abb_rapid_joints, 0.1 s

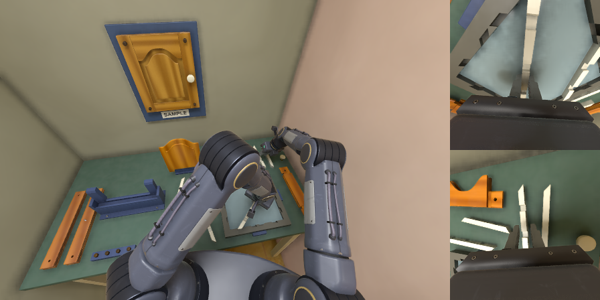R joints -3 71 -14 51 21 45 145, 704 -141 49, 26 35 -90, 36 -90 -24, 23. L joints -52 66 -14 98 -27 23 40, 414 -98 36, 23 -1 -97, 48 87 10, 13. Torso joints 576. Base. Camera 53 7 769, 67 7 -74, 11 -99 0
T_ROB_R: MoveAbsJ [-2.5,70.7,-14.3,51.2,20.7,44.9,144.9], vmax, fine, tool0;
T_ROB_R: g_MoveTo 23.2;
T_ROB_L: MoveAbsJ [-51.9,65.6,-14.1,98.4,-27.4,23.0,39.8], vmax, fine, tool0;
T_ROB_L: g_MoveTo 13.2;
Set_torso [576.2];
Set_base [0.0,0.0,0.0];

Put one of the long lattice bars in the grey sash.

T_ROB_L: MoveAbsJ [-52.1,65.8,-14.0,98.5,-27.3,22.4,40.1], vmax, fine, tool0;
T_ROB_L: g_MoveTo 0.0;
Set_base [0.0,-0.1,0.0];
